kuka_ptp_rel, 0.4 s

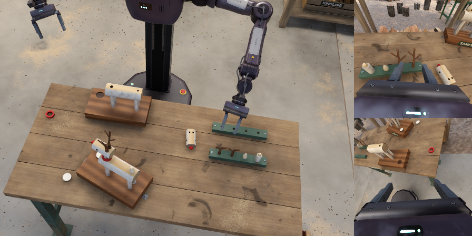R joints 67 134 -72 122 -46 43 -94, 318 -455 261, 52 44 -73, 32 -89 -31, 110. L joints 82 81 -106 89 -8 3 -93, 634 446 138, 83 -19 -53, -22 -98 1, 49. Torso joints 740. Base. Camera 1550 259 1547, -55 -3 -83, -15 99 6

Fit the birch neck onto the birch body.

R: PTP_REL {A1 0.02, A2 -0.04, A3 -0.26, A4 0.01, A5 0.13, A6 -0.14, A7 -0.10}
L: PTP_REL {A1 -3.31, A2 -4.22, A3 -0.41, A4 -11.02, A5 3.89, A6 -7.30, A7 8.94}
SET_torso({t1 1.4})
